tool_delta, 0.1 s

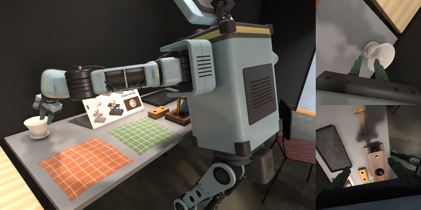R 265 222 1292, -1 100 0, 76 1 -65, 110. L -528 423 839, -37 92 14, -86 -40 32, 34. Base. Camera 531, 1 36 93, 100 -4 0

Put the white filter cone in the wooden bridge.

R500500500 L501500534500500500494 B500500500
